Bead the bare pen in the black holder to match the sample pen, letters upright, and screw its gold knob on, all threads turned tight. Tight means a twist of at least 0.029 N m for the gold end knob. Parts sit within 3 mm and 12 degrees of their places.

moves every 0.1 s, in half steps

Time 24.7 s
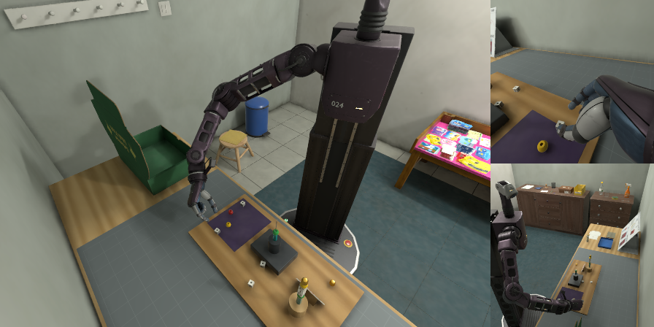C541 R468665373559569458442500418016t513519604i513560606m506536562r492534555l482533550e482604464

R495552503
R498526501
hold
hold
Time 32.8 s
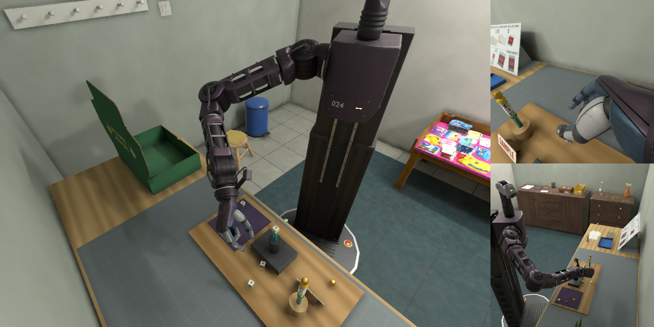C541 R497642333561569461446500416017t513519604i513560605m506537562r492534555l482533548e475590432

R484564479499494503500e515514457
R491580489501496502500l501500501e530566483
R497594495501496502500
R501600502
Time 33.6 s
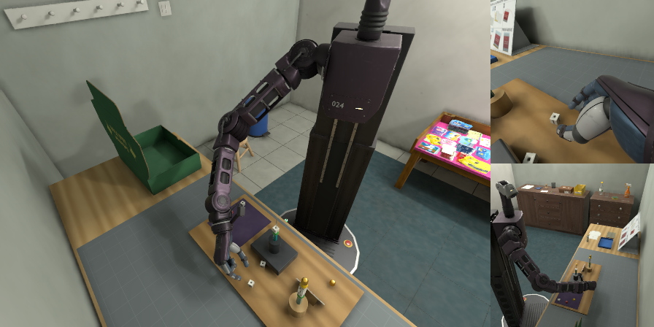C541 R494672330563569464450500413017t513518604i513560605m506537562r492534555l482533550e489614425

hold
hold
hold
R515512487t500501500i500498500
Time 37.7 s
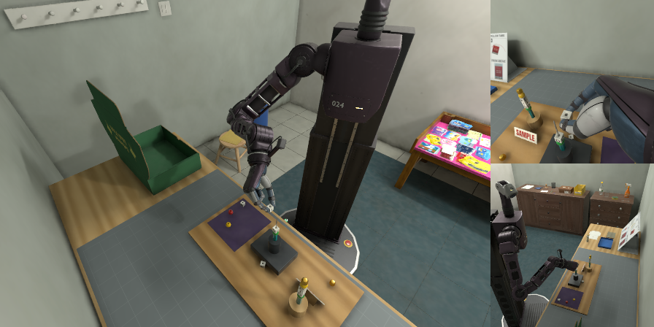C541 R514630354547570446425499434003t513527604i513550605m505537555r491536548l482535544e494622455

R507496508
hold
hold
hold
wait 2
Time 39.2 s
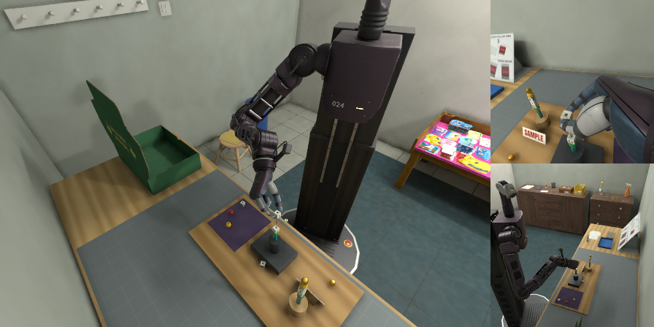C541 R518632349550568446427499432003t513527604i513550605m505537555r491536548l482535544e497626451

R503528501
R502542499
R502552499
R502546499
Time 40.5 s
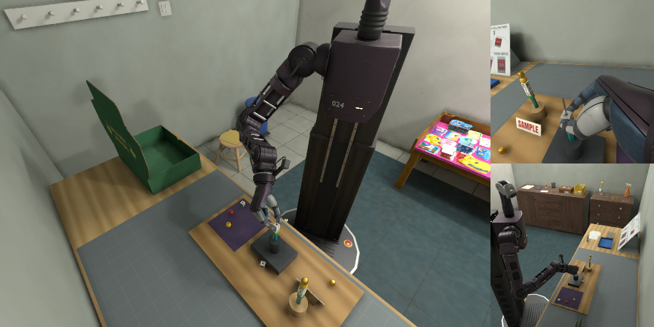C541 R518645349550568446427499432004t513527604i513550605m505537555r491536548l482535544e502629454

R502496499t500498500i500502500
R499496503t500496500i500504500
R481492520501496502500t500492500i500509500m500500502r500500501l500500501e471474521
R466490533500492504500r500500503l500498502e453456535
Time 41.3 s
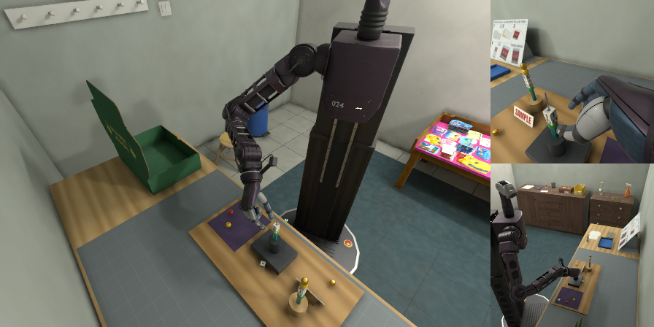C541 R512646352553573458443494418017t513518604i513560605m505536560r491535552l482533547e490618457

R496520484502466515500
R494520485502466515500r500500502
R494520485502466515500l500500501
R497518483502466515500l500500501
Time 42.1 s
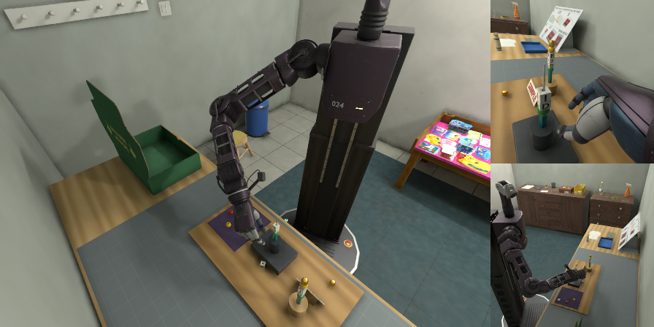C541 R509655346550585485490489401017t513518604i513560605m505537562r491534555l482532550e481607441

R498518485502466515500
R498518485502466515500
R498520485500466516500
R498520485500466516500
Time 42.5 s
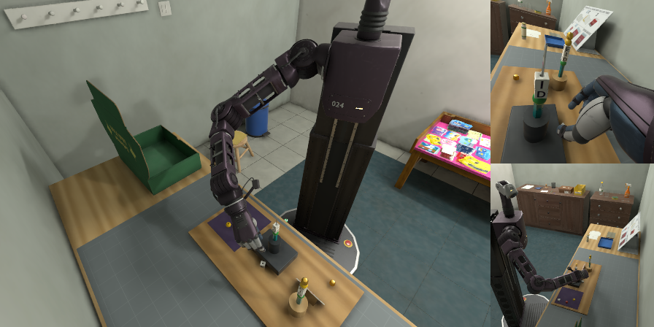C541 R508660343543590497516490402017t513518604i513560605m505537562r491534556l482532550e483608432

R498520485502466515500
R497518483502466515500
R498520485502466515500
R499518487500468516500
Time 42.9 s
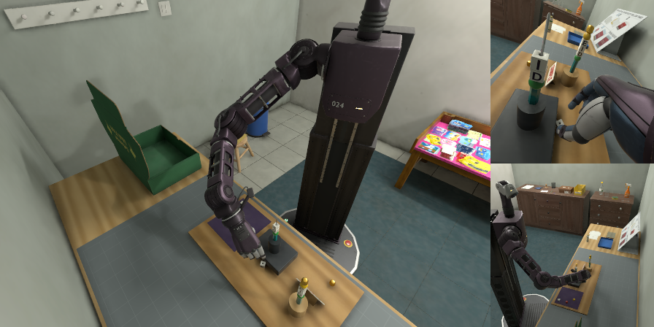C541 R507664340534594507538493408017t513518604i513560605m505537562r491534556l482532550e487609422

R499518487500468516500
R498518488502468515500
R499516489502474512500
R500512491501480511500
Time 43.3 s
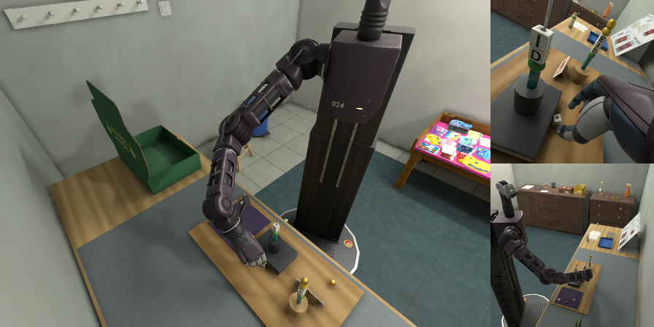C541 R506668338522597514558499419017t513518604i513560605m505537562r491534556l482532550e491608412

hold
R502500499499496503500
hold
hold
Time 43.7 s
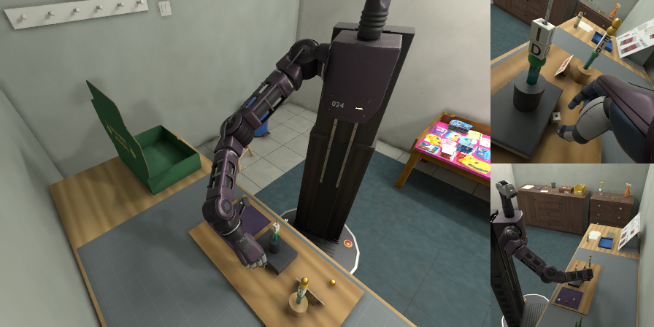C541 R506669337519597515561500421017t513518604i513560605m505537562r491534556l482532550e493608410

R513518499t500501500i500499500
R522538499t500506499i500494499m500500499r500500499l500501500
R522544502t500501500i500499500m500500501r500500499
R514538504t500505499i500495499m500500499
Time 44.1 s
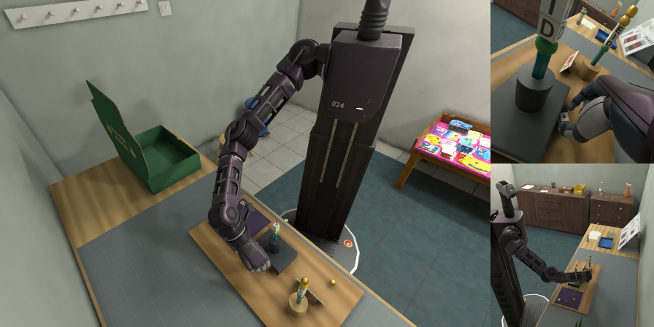C541 R509676337519597515561500421013t513521604i513557605m505536562r491534555l482533550e496611409

R508522502t500499500i500502500m500500501r500500501
Rr500500501
Rt500498501
hold
Ri499500500
hold
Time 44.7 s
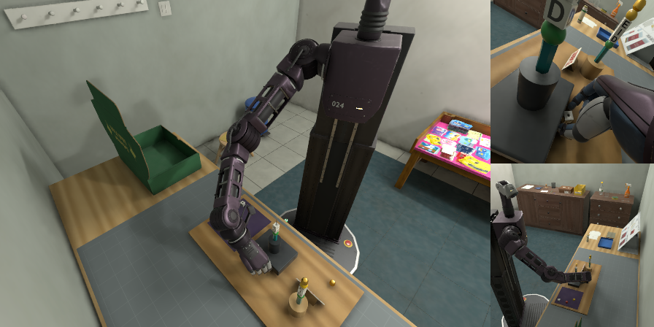C541 R510678337519597514561500421014t513520605i513558605m505536563r491534556l482533550e497612408

hold
R501498502
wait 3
R503498501t500506500i500496500
hold
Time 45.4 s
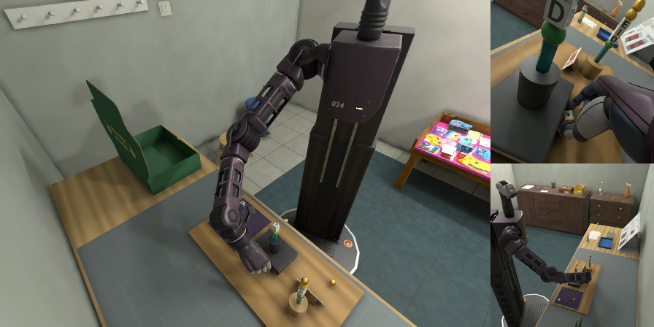C541 R509678338519597514561500421014t513520605i512558605m505536563r491534556l482533550e497612408

Rt500506500i500496500
Rt500505500i501496500
Rt500505500i501496500
Rt500505500i501496500
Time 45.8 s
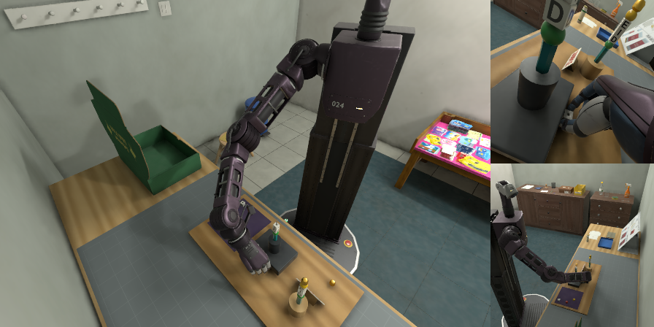C541 R509678338519597514561500421004t513528605i513553605m505536563r491534556l482533550e497612408

Rt500502500i500499500
Rt500505498i500496499m500500499r500500499
Rt500508497i500493498m500500497r500500497l500500498
hold
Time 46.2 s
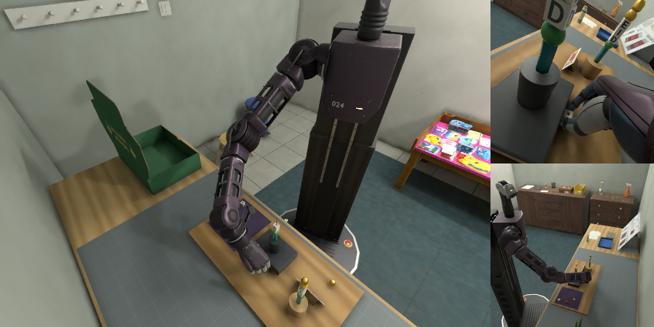C541 R509678338519597514561500421002t513530605i513553605m505537562r492534555l482533549e497612408

R500482500t500508498i501491498m500500497l501500498e486486503
R497452499m500500497r500500498l501500498
R499422503500498500500r500500498
R508402509500496500500m500500497r500500498l500500498
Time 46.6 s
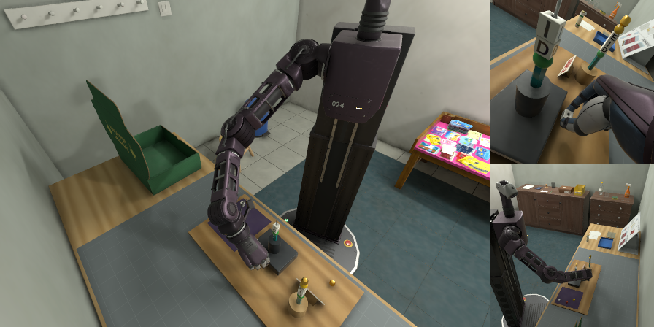C541 R509669337519597514562500421002t513529605i513552606m505537558r492534552l482533547e492608411

R513394515500496500500
R515392519500496500500m500500497r500500498l500500498
R518392520502494499500
R518394520502494499500
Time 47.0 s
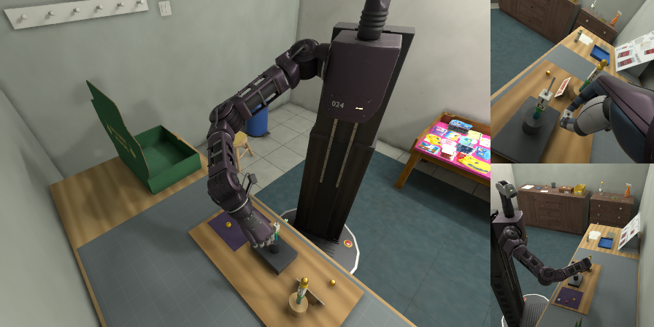C541 R511647341518597515564500423002t513529605i513552606m505537555r492533550l482533545e484599417

R516404516502494499500e475456509
R512420514m500501499r500501499l500501499
R509448509
R505478504500498500500
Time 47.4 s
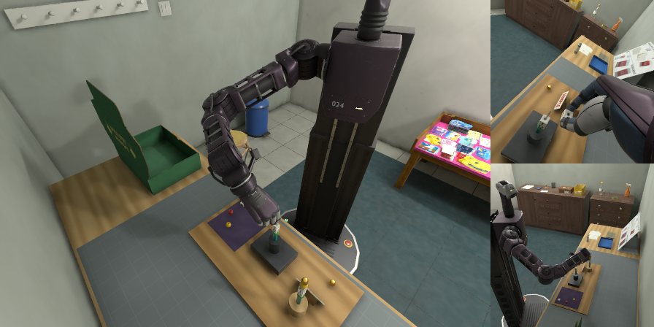C541 R514630344518597516566500425002t513529605i513552606m505538554r492534549l482534544e480592418

R503494501
hold
Rr500501499
R504498503499502498500
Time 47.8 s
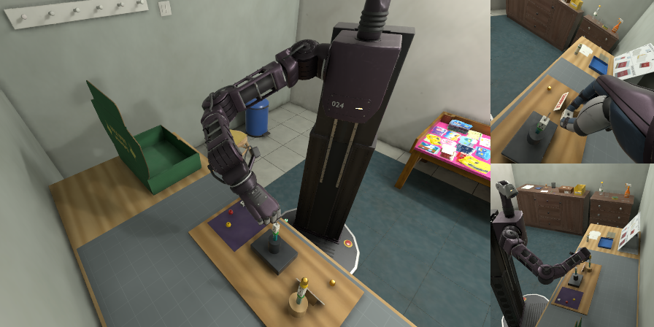C541 R514630344518597516567500425003t513529605i513552606m505538554r492534549l482534544e480592418

R512498509495508496500
R520500519494514494500
R522502522493514495500
R520502519493512495500
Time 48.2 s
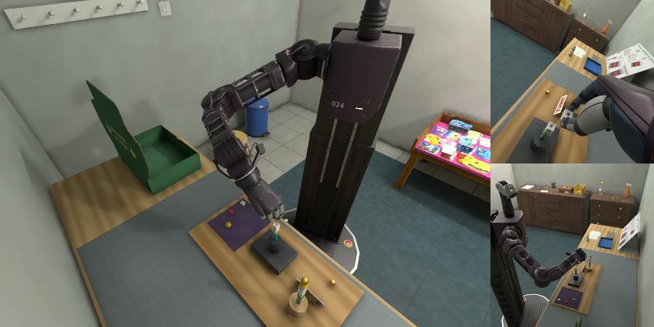C541 R517630347522597510560494420003t513529605i513552606m505538554r492535548l482534544e478593424

R514508513495508496500
R507514505
R503518501
R502520499
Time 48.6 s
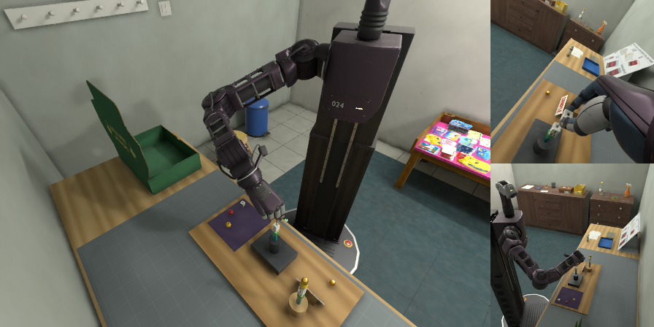C541 R518633348524597508558492419003t513529605i513552606m505538554r492535548l482534544e478595427

R503528501
R503536501
R503532501
R503522501
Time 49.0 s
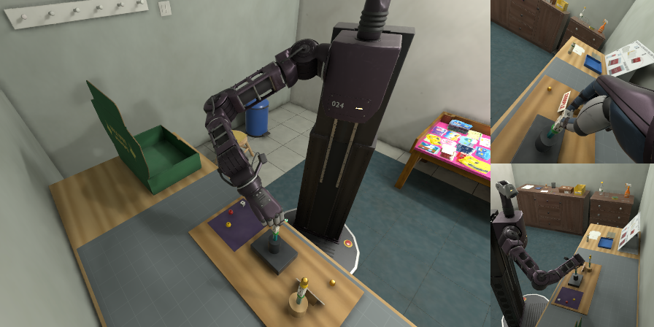C541 R518640348524597508558492419003t513529605i513552606m505538554r492535548l482534544e479598427

R503512501
hold
hold
hold
R503498501t501504499i501496499
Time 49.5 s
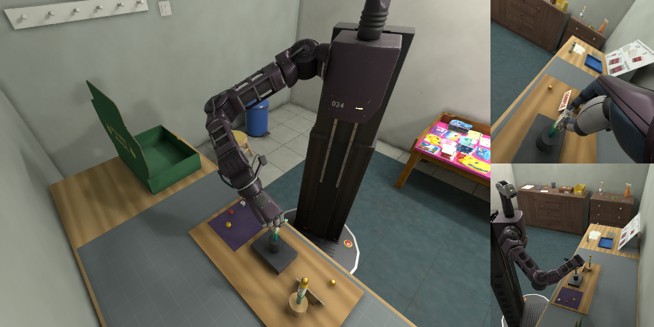C541 R518641348524597508558492419003t513529605i513552606m505538554r492535548l482534544e479599427

R503496501t500501500i500499500
Rt500498500i500502500
R502490499t500496500i500504500
R495466498500502500500t500489499i500510499m500500502r500500501l500500501
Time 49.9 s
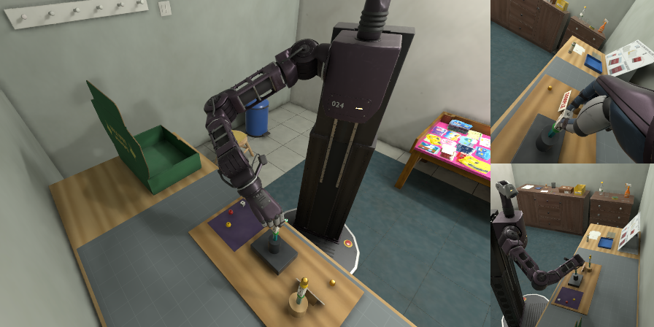C541 R518640348524597508558492419005t513528605i513553606m505538554r492535548l482534544e479598427

R485448502501504497500m500499503r500500503l500500503
R468476516502514492500t500493500i500504500r500499503l500499503
R453516531505524484500m500500505r500498503l501498503
R446542539505530481500i500498500m500500505r500498503l501499503
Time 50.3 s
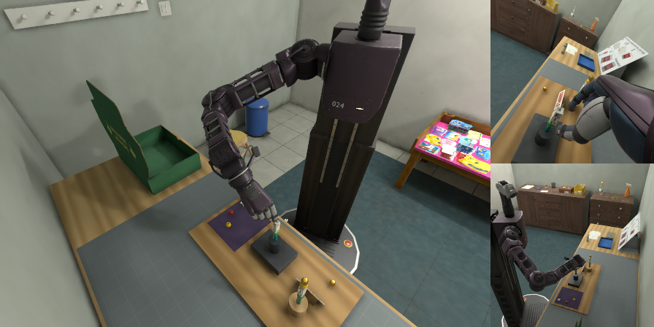C541 R512635351531595507549491413018t513518605i513561606m505537557r492534551l482533546e477596433

R446550539507532480500m500500505l500499503e494506563
R448552538507532480500t500501500l500500502e497504557
R448550538505532481500r500500502
R448550538505532481500l500500501
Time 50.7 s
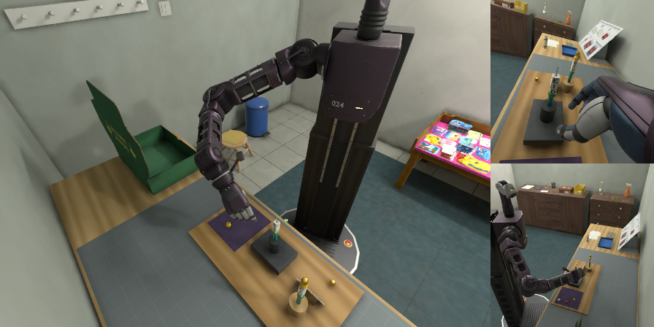C541 R502645358544590503529489405017t513518605i513560605m505537562r492533553l482533549e476598445

R449552540505530481500
R447552541505530481500r500501501
R448552538505532481500
R448552538507532480500
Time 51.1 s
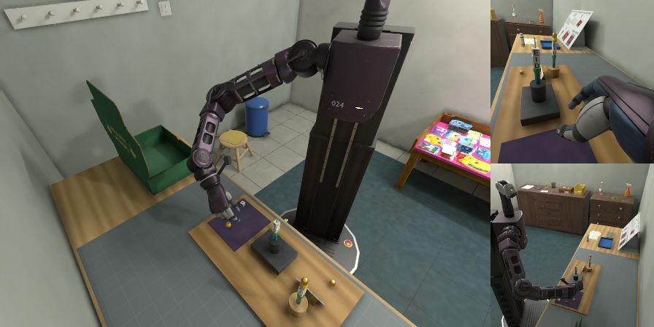C541 R490657367558581494502491400017t513519605i513560605m505537562r492533555l482533550e478601453

R451552539507530480500
R451552539505530481500
R453548538506530483500
R460540531506526485500
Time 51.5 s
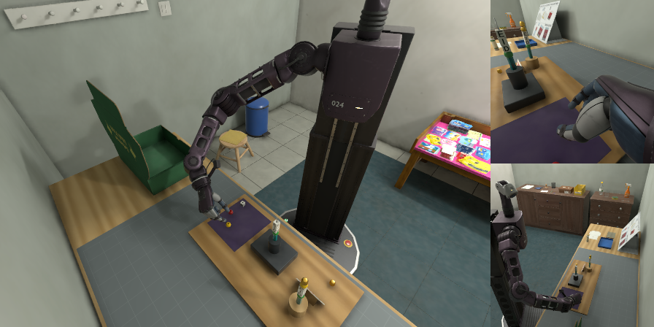C541 R479667375566573483479497402017t513519605i513560605m505537562r492534555l482533550e481606456

R470532524505520488500
R485518513
hold
hold
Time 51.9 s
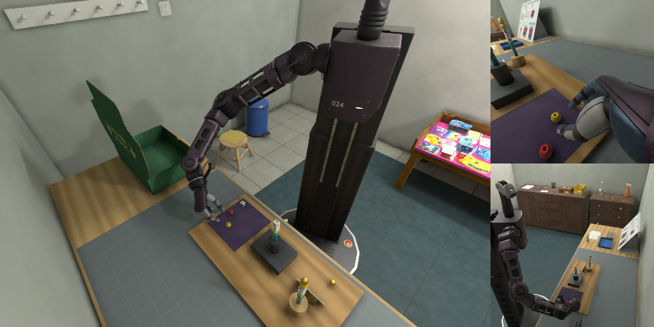C541 R475671378569569479471500404017t513519605i513560605m505537562r492534555l482533550e483609457

hold
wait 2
R501500497
hold
hold
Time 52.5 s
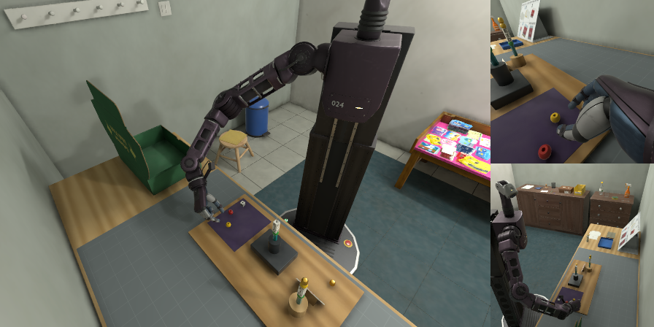C541 R474671378569570479471500404017t513519605i513560605m505537562r492534555l482533550e483609456

hold
R518512487
R531524478e507514484
R536530478
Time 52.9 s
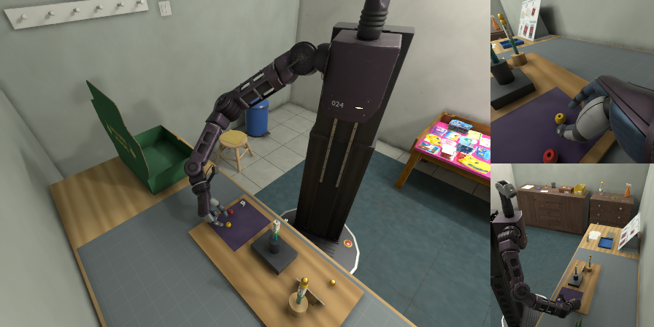C541 R478675375569570479471500404017t513519605i513560605m505537562r492534555l482533550e484610455

R529526486
R519516494
hold
hold
hold
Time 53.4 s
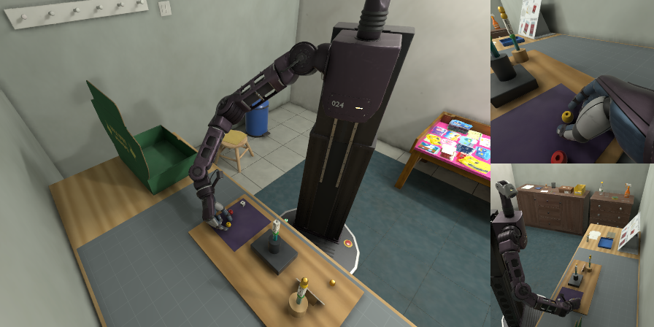C541 R481678374569570479471500404017t513519605i513560605m505537562r492534555l482533550e485613453

Rt500506500i500496500
hold
Rt500506500i500496500
Rt500506500i500495500
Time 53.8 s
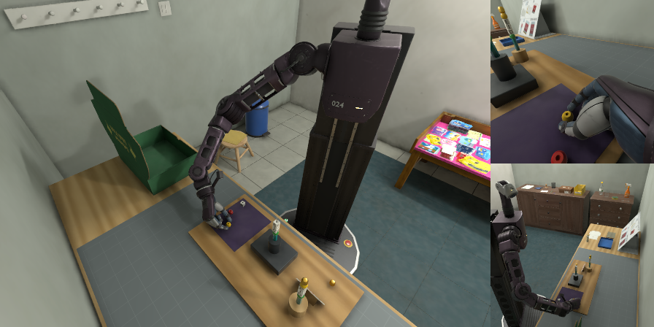C541 R481678374569570479471500404010t513524605i513556605m505537562r492534555l482533550e485613453

Rt500505500
Rt500506500i500495500
Rt500503500i500498500
R502500499t500505498i500495498
Rt500508497i501492497m500500497r500500497l501500498
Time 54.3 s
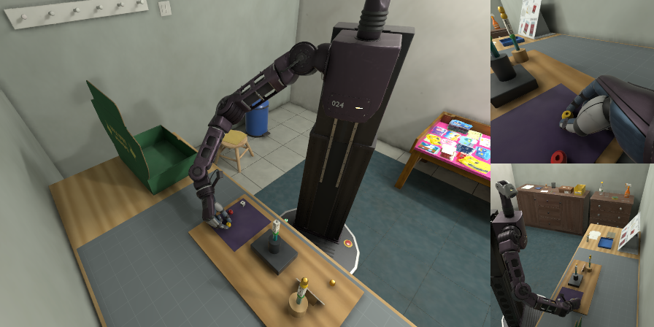C541 R481678374569570479471500404004t513528605i513553605m505537562r492534555l482533550e485613453

hold
R503482498t500509497i501491498
R509450495i501492498m500500497r500500498l501500498
R522426486t501509498r500500498
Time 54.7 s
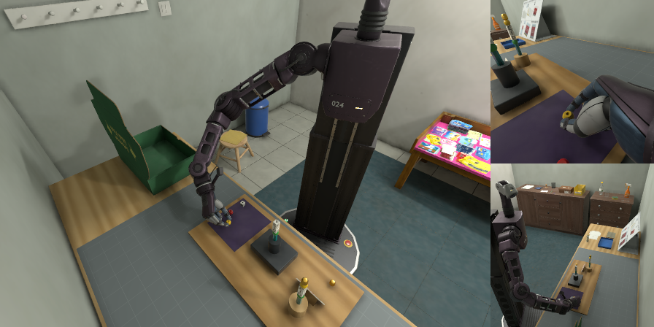C541 R482671373568570479471500404003t512529604i513553605m506537558r492534552l483533547e483610455

R542418469m500500497r500500498l500500498
R558416456
R564416450m500500498r500501498l500500498e473450492
R564416450e474450482
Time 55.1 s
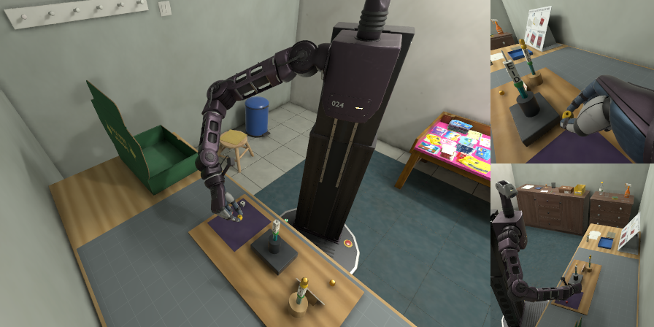C541 R492656365568570479471500404003t512529605i513553605m506537556r492534550l482533546e478600457

R565416452
R563418453
R565418452m500500499r499501499l500501500
R558426456
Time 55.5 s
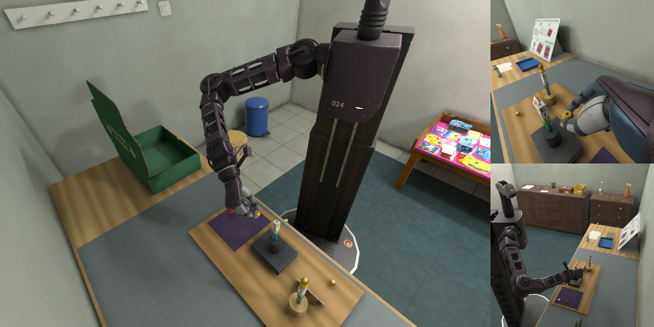C541 R506637354568570479471500404003t512529605i513553605m506537555r492535549l482533545e474591451

R548440466
R533458477
R516480488
Rl500501499
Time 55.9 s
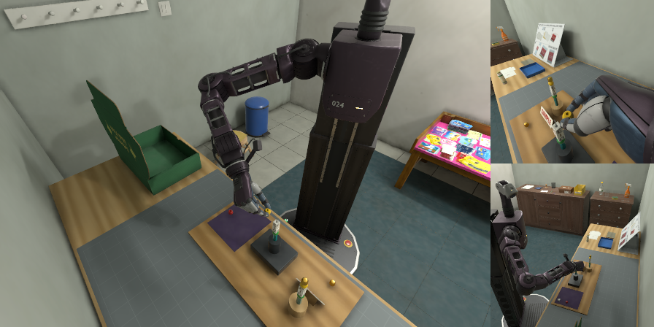C541 R512630350568570479471500404003t512529605i513553605m506537554r491535549l482533545e473589446

hold
R503500501
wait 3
R505500502
hold
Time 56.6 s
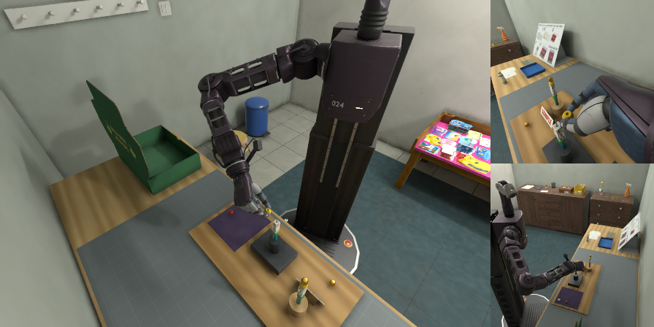C541 R512630350569570479471500404003t512529605i513553605m506537554r491535548l482534544e473589446

hold
hold
R520500495
R538502490
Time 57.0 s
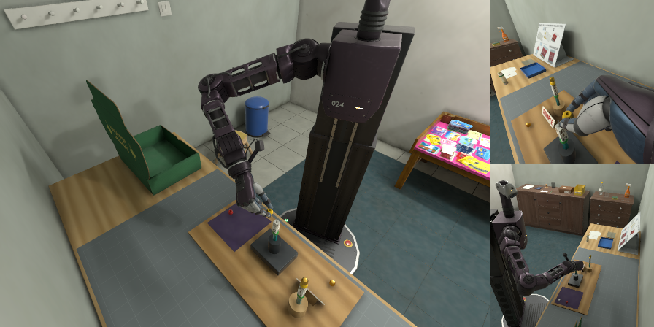C541 R514630350569570479471500404003t512529605i513553605m506537554r491535548l482534544e473589445

R537506488
R522510494
R511514499
R504516500
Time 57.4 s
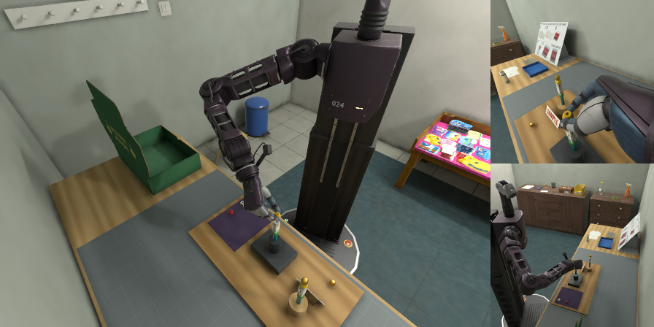C541 R518633349569570479471500404003t512529605i513553605m506537554r491535548l482534544e474592443

R503518501
R503518501
R502518499
R502516499
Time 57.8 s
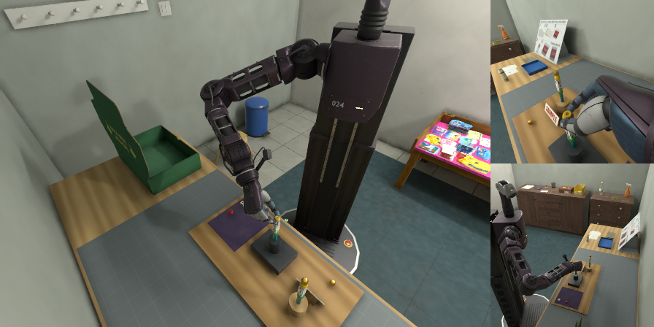C541 R518636349569570479471500404003t512529605i513553605m506537554r491535548l482534544e475593443

R503510501
hold
hold
Rt502506498i501494498
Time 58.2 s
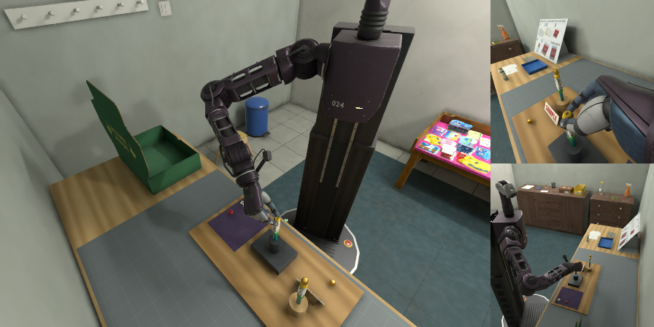C541 R518638349569570479471500404003t512529605i513553605m506537554r491535548l482534544e475594443

R502498499t500502500i500498500
Rt500499500i500501500
R504496500t500497500i500503500
R504496500t500495500i500505500
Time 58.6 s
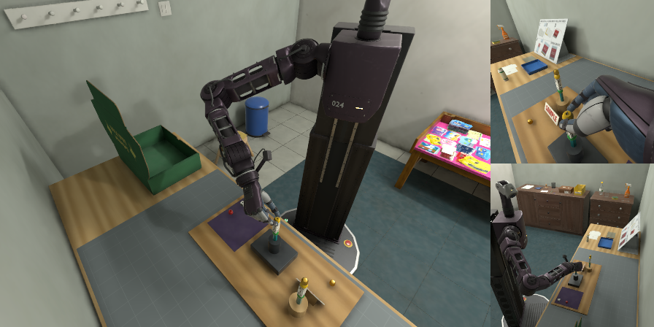C541 R518637349569570479471500404006t512527605i513555606m506537554r491535548l482534544e475594443

R498496501t500489499i500509499m500500504r500499502l500499503
R482492505t500492500i500505500r500498503e492480507
R466486512i500502500m500499506r500499506
R453472515t500499500i500499500m500500505
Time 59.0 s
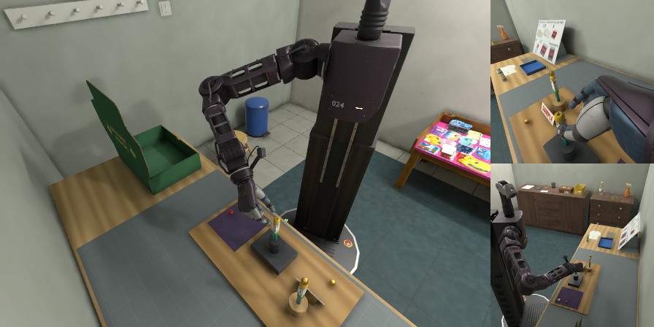C541 R514636350569570479471500404018t512518605i513561605m506537558r491534552l482533546e474591444

R453460515l500500501
R464456513i500499500r500500502l500500501
R477464508
R490480503l501500501
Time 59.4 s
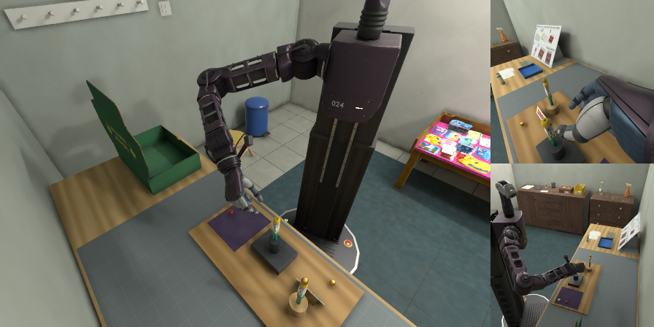C541 R506627353569570479471500404017t513519605i513560605m506537562r491534555l481533548e472586449

R498492501l501500501
hold
Rl500500501
Rl500500501
Rt500499500i500501500m499500501
Rt500493501i501509501m499500508
Rt500483501i502516501m498509527
